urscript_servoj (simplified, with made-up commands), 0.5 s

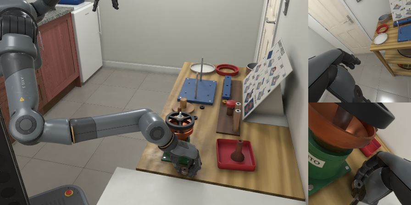R joints -14 42 12 95 38 -51 10, 458 -573 20, 2 0 -100, 95 -30 1, 18, tips 17 30 123, 25 63 124, 6 65 125, -14 59 121. L joints 25 64 1 129 60 -99 40, 525 303 375, 0 0 -100, -100 0 0, 96, tips 17 13 122, 29 -106 123, 6 -107 125, -18 -107 121. Torso joints 753. Camera 27 -1182 705, 40 77 -50, 88 -47 -1
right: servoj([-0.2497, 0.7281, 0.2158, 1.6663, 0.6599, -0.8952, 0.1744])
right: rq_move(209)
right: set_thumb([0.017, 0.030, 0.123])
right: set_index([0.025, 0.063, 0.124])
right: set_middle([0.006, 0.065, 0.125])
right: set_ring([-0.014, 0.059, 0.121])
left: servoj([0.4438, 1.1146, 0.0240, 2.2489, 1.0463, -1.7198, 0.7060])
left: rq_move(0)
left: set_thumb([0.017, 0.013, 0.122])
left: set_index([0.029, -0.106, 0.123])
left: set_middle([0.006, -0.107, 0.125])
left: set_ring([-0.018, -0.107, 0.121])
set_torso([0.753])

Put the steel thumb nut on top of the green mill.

right: servoj([-0.2803, 0.7644, 0.2618, 1.7586, 0.6831, -0.9611, 0.2071])
right: rq_move(248)
right: set_thumb([0.019, 0.045, 0.118])
right: set_index([0.024, 0.054, 0.122])
right: set_middle([0.006, 0.059, 0.123])
left: servoj([0.4417, 1.1144, 0.0257, 2.2496, 1.0462, -1.7193, 0.7054])
